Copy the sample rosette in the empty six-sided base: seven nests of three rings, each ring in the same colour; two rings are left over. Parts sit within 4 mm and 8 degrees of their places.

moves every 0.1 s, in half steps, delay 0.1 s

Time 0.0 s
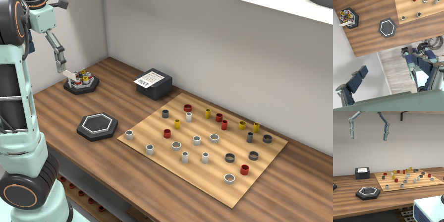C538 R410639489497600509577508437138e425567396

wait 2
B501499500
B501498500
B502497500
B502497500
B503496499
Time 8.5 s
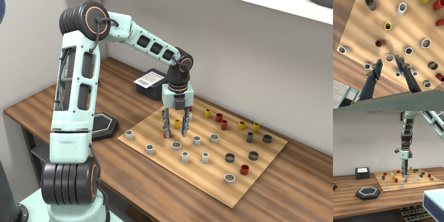C538 R510710491500600500599500517046e452590447

R506532491
R503534494
R501532499
R499524499
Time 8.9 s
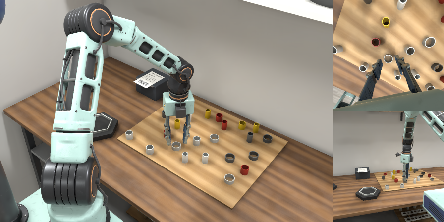C538 R511717490500600500599500517046e454593450

R500516500
R500508500
hold
hold
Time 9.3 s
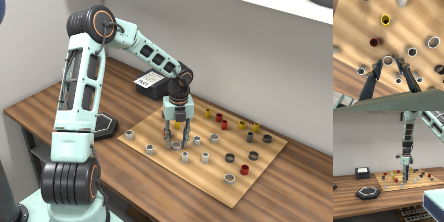C538 R511719490500600500599500516046e455594451

R500500500500500500483
hold
hold
hold
hold
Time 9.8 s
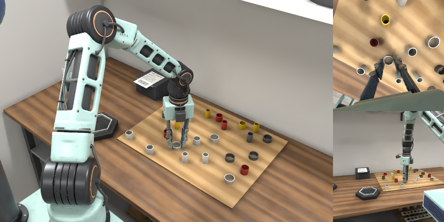C538 R511719490500600500599500516033e455594451

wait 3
R499476501500496500500e486490495
R492452506500492500500e479480482
R469438515500482500500
R448438525499472499500
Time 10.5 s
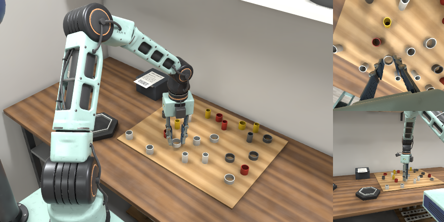C538 R509713490501600500598499521033e451590447

R431450533499466499500
R421470538500464500500
R421484538500462500500
R423492536499462501500e470496496
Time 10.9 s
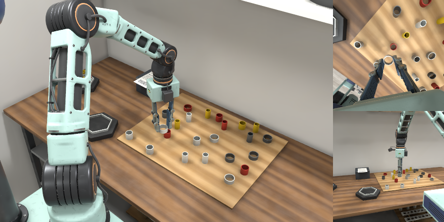C538 R494703498501600500589499545033e444585442

R427498535500464503500e473502502
R427500535500464503500
R431500533501464501500
R428500536500462500500
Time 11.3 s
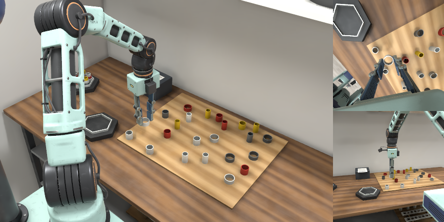C538 R478703506500600500573500568033e439586442

R427502535500462500500
R427500535501464501500
R427500535501464501500
R423502536501464501500e473514510
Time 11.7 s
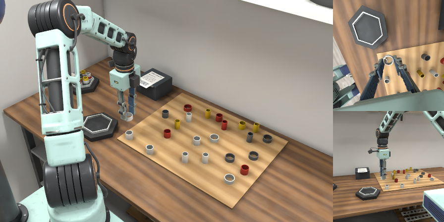C538 R462703514501600500551499586033e435588443

R417506539500464500500
R414506539500464500500
R424510535501470501500
R437514530501478501500
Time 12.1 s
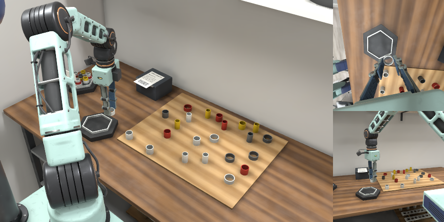C538 R444704522501600500526500596033e429592447

R456520522501484501500
R476522510501490501500
R493514504
R499504501
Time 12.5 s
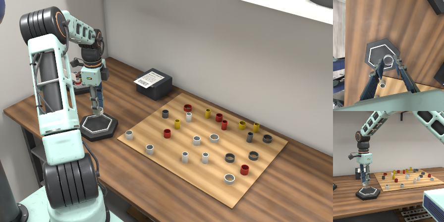C538 R436708526500600501516499599033e427595450

hold
hold
R501512501
R503524503499498499500
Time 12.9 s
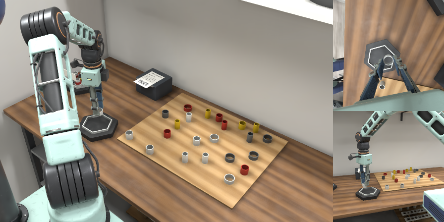C538 R436709526500600501516499599033e427596450

R503526503
R501522501501500499500
R500518500
R500516500
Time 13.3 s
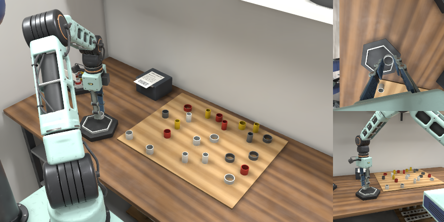C538 R437714527501600501516499599033e427598452

R500510503
R501504504
R501502504
R501502504
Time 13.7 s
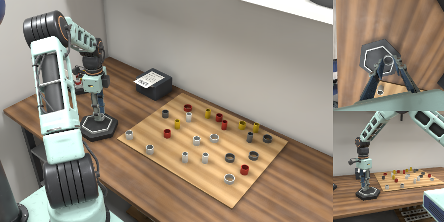C538 R437716527501600501516499599033e427599453

R500500503
hold
hold
R500500503500500500513
hold
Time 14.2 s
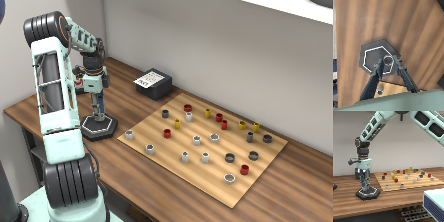C538 R437716528501600500516500599033e427599453

hold
hold
hold
hold
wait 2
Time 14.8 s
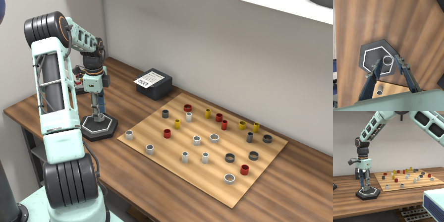C538 R437716528501600500516499599046e427600453

R506478497500502500500e496488490
R517458491500506500500e500476480
R546456478500516500500e515468476
R577470467500526500500e528470477
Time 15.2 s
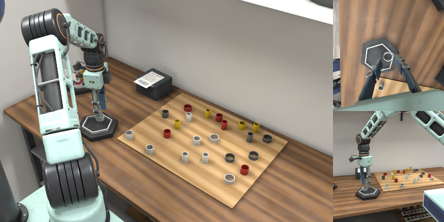C538 R442709525501600501521499598046e428595450

R594482461500532500500e532474481
R599490459500536500500e534478485
R596496459499538501500e531484491
R594500461499538501500
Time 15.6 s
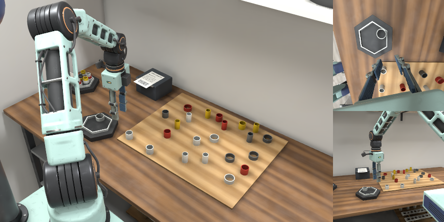C538 R462706516500600501546499589046e435590446

R589500464499536499500
R584500465499536499500
R580500464499538499500
R582500465500538500500
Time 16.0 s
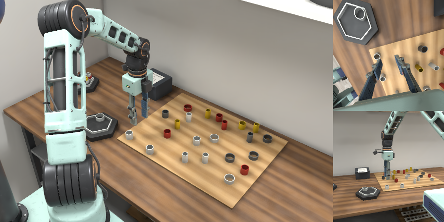C538 R481706508500600500569499572046e442588446

R580500467500538500500e521502504
R580500467499538499500
R577500467499536499500
R577500467500536500500
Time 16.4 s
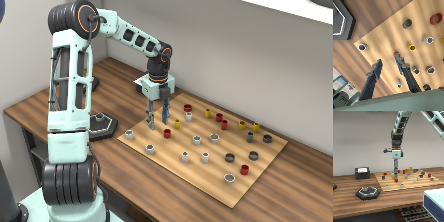C538 R498706501500600500587500550046e448589446

R577500467500538500500
R577500467499538499500
R580500467499538499500e528514511
R582500465500538500500e530518512
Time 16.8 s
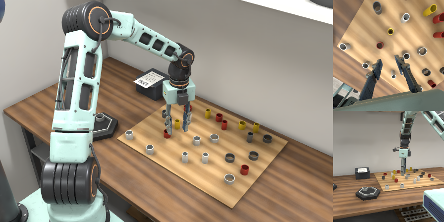C538 R516706493500600500597500523046e455591448

R582500465501536499500
R586500464501536499500
R591502461500538500500
R597506461499538499500
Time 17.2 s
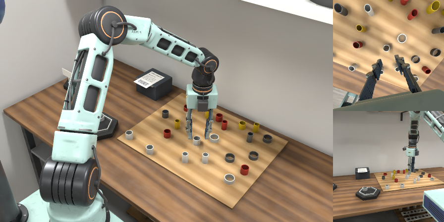C538 R534706485500600500600500495046e465595450

R599514459499536499500e558536515
R591524461501534499500e560540513
R575538467501528499500
R551548480501520499500
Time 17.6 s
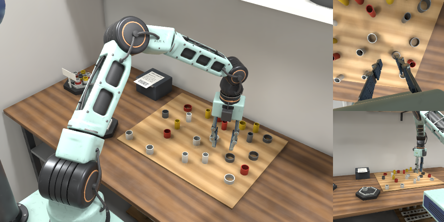C538 R553711476500600500595500470046e477604453

R525546491501512499500
R508536497
R500518500
R500508500499500499500
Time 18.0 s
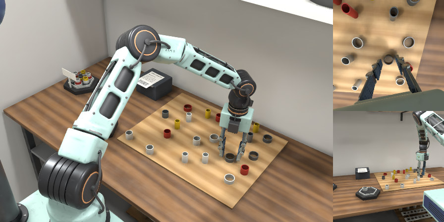C538 R557719475501600500594500465046e482608454

hold
hold
R500498500500500500483
hold
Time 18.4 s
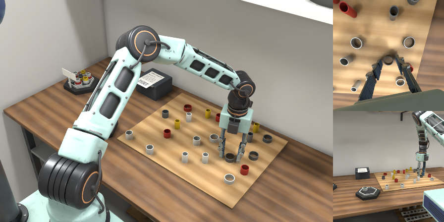C538 R557719475501600500594499465046e481608454

hold
hold
hold
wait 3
R497478503500502500500
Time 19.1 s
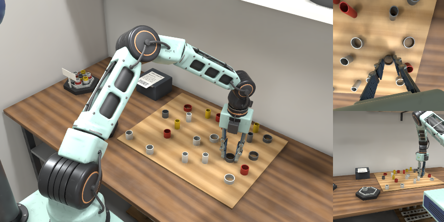C538 R557719475501600500594499465033e481608454

R492452506500504500500
R469434512500506500500e460464492
R444434520500508500500e441458492
R418448529500510500500e428460494
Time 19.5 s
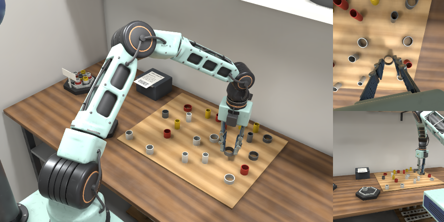C538 R552709477501600500592499462033e473601452

R406468534499512501500e425468497
R400486537499514501500e426474498
R397494537499514501500e428480497
R397498537499514501500e431486497
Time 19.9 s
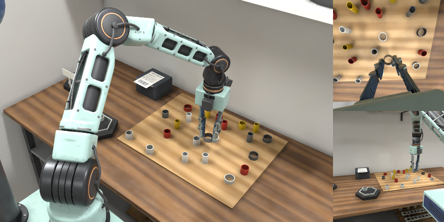C538 R532703485501600500588499453033e456594451

R396500538499514501500e432490495
R399502538499516501500e433492494
R400502537499516501500e435494492
R399500538501516501500e436496491
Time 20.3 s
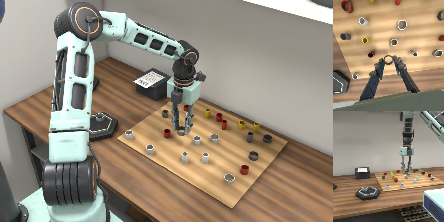C538 R509703493501600500582499443033e441592450

R397500537501516501500
R397500537499516501500
R397500537499516501500
R396500538500516500500e440510489
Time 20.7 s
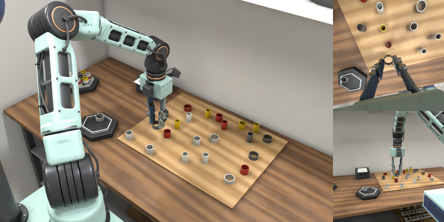C538 R487703501501600500574499433033e428592447

R400500537501516501500e442512491
R399502538501514501500
R396502538499514501500
R396502538499514501500
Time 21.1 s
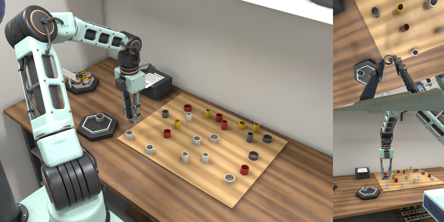C538 R465703510501600500566500425033e416595445

R399502538501514501500e450522494
R397504537501512501500
R403508534500510500500
R413516532500510500500
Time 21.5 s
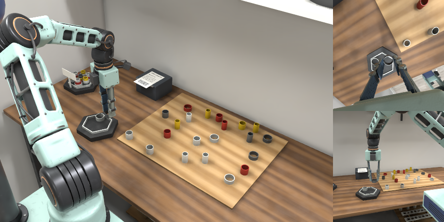C538 R442703518501600500559500419033e406601445

R431522525501508501500
R456526516
R479524507501502501500
R492516503
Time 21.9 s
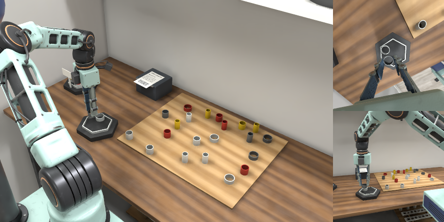C538 R429708523501600500555500416033e402606446

hold
hold
hold
R500506500
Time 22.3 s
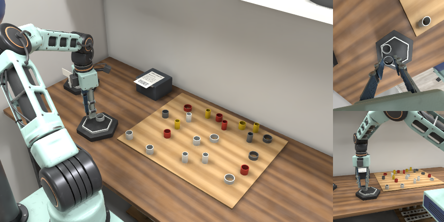C538 R429709523501600500554500416033e402606446

R497514500e493512504
R497520500
R499520501
R501518501
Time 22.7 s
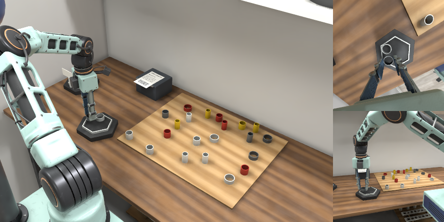C538 R429713523501600500554500416033e401608447

R500516503
R499510504
R499506504
R499502504
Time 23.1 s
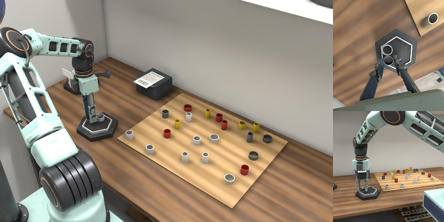C538 R428715524501600500554500416033e401609448

R497500506
R499500504
hold
hold
R499500501500500500513
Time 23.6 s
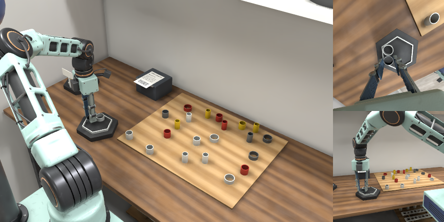C538 R428715525501600500554500416033e401610449

hold
hold
hold
hold
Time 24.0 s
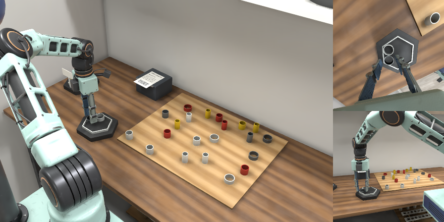C538 R428716525501600500554500416046e401610449

hold
R504480499
R516460496
R547458490500498500500
R579468485500496500500e530474501
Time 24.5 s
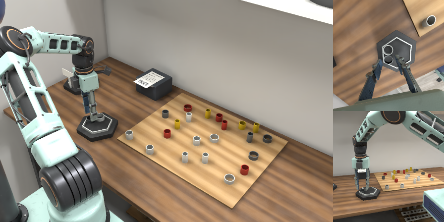C538 R431710524501600500555500416046e404606447

R597482483500496500500e537480508
R604490482500496500500e544484512
R606496480500496500500e548488516
R603498480500496500500e548490516
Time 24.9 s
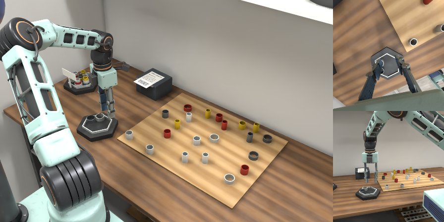C538 R452706520501600501557500418046e413602450

R602500479500494500500e548494519
R604500479499494499500
R604500479499494499500
R606500480500494500500
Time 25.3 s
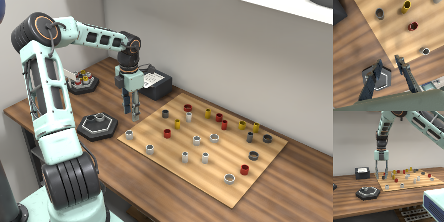C538 R474706515500600500561500420046e424601454

R604500482500494500500
R606500480501494499500e557508519
R606500480501494499500
R604500479
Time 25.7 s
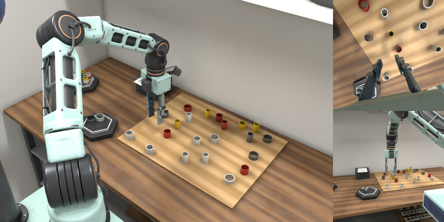C538 R498706511500600500564500423046e438602458

R603500480499496499500
R604500479499494499500
R603502480501494499500e568520511
R603508480501494499500e568526511
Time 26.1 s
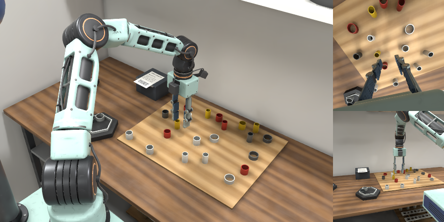C538 R520706506500600499567499426046e454606461

R600516480e571532510
R595526481500496500500e571536508
R573538485
R549546492501498499500
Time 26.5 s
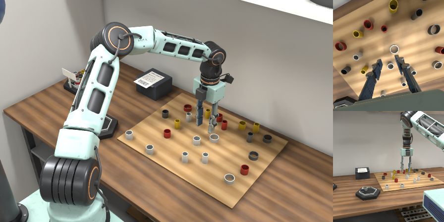C538 R541711501500600499570499428046e469614463

R523544497
R507534499
R500518500
hold
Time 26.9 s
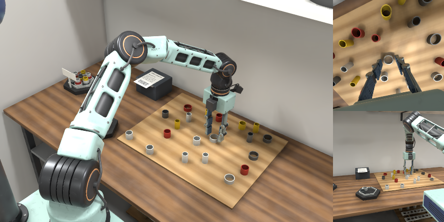C538 R546719500501600499570499429046e472618464

hold
hold
R500500500500500500483
hold
hold
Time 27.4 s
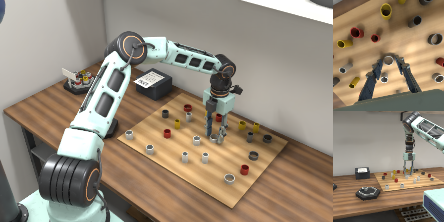C538 R546719501501600500570499429044e472618464

hold
hold
hold
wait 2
R497478500500498500500
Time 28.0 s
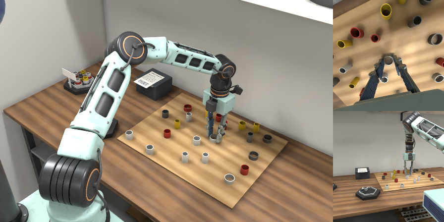C538 R546719501501600500570499429033e472618464

R492454500500496500500
R469438503500492500500
R444438509500488500500e449454486
R420450511500484500500e432454487
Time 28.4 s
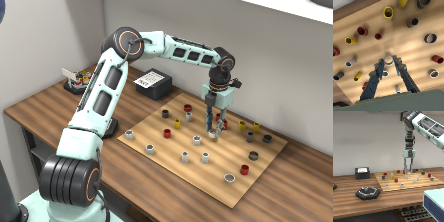C538 R541709501501600500573499432033e466609461

R405468511499482501500e428458485
R397484511499480501500e429462484
R397492511499480501500
R397498511499480501500
